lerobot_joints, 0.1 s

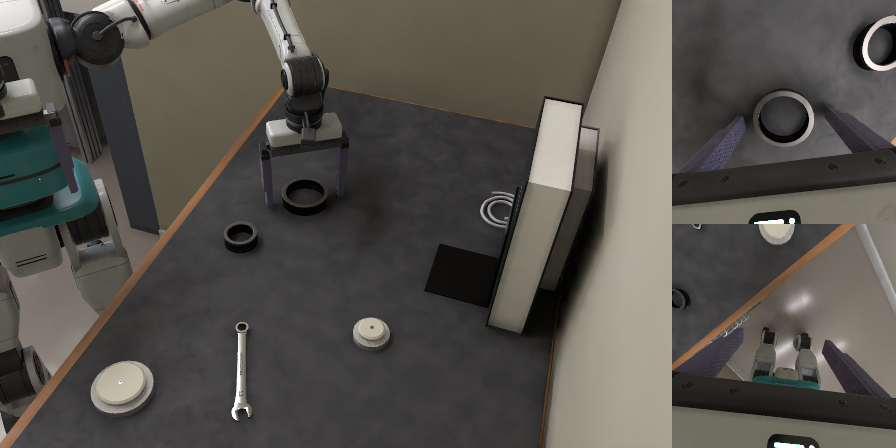R joints 121 2 -88 82 -59 97 -97, 368 62 219, 0 0 -100, 0 -100 0, 128. L joints 35 105 -45 108 100 -78 -3, 317 528 16, 0 0 -100, -18 -98 0, 128. Torso joints 368. Camera 1204 148 842, -65 33 -68, 44 90 2
{"right_j1.pos": 121.3, "right_j2.pos": 1.8, "right_j3.pos": -87.9, "right_j4.pos": 82.5, "right_j5.pos": -59.2, "right_j6.pos": 96.5, "right_j7.pos": -96.9, "right_grip.pos": 100, "left_j1.pos": 34.5, "left_j2.pos": 105.2, "left_j3.pos": -44.7, "left_j4.pos": 107.6, "left_j5.pos": 99.6, "left_j6.pos": -77.6, "left_j7.pos": -3.4, "left_grip.pos": 100, "t1.pos": 368.3}

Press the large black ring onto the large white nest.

{"right_j1.pos": 121.3, "right_j2.pos": 1.7, "right_j3.pos": -87.9, "right_j4.pos": 82.4, "right_j5.pos": -59.2, "right_j6.pos": 96.6, "right_j7.pos": -96.9, "right_grip.pos": 100, "left_j1.pos": 34.6, "left_j2.pos": 105.4, "left_j3.pos": -44.9, "left_j4.pos": 107.6, "left_j5.pos": 99.7, "left_j6.pos": -77.4, "left_j7.pos": -3.5, "left_grip.pos": 100, "t1.pos": 368.3}
